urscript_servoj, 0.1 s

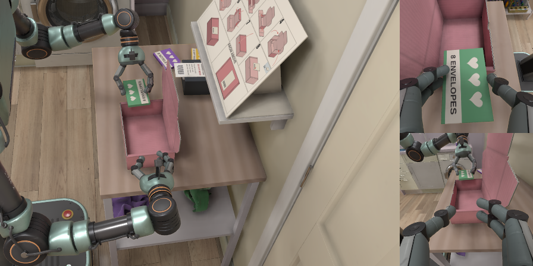R joints 9 24 93 97 -93 11, 459 -153 961, -1 95 -31, 100 1 0, 33, tips 0 -26 146, 12 24 147, -12 24 147. L joints 7 22 106 64 -101 14, 452 188 903, 4 -64 -77, -100 4 -8, 64, tips 0 42 145, 12 -35 146, -12 -45 146. Torso joints 734. Base. Camera 344 -886 1967, 21 61 -76, 97 -20 10
servoj([0.1497, 0.4269, 1.6239, 1.6902, -1.6154, 0.1936]) # right
rq_move(189) # right
set_thumb([0.000, -0.026, 0.146]) # right
set_index([0.012, 0.024, 0.147]) # right
set_middle([-0.012, 0.024, 0.147]) # right
servoj([0.1284, 0.3861, 1.8428, 1.1103, -1.7542, 0.2398]) # left
rq_move(125) # left
set_thumb([0.000, 0.042, 0.145]) # left
set_index([0.012, -0.035, 0.146]) # left
set_middle([-0.012, -0.045, 0.146]) # left
set_torso([0.734])
set_base([0.000, 0.000, 0.0000])

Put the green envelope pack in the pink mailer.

servoj([0.1494, 0.4272, 1.6233, 1.6913, -1.6152, 0.1926]) # right
rq_move(190) # right
set_thumb([0.000, -0.025, 0.146]) # right
servoj([0.1678, 0.1355, 1.8397, 0.8765, -1.8594, 0.2029]) # left
rq_move(156) # left
set_thumb([0.000, 0.032, 0.144]) # left
set_index([0.012, -0.034, 0.146]) # left
set_middle([-0.012, -0.032, 0.146]) # left
set_base([0.000, 0.000, -0.0002])
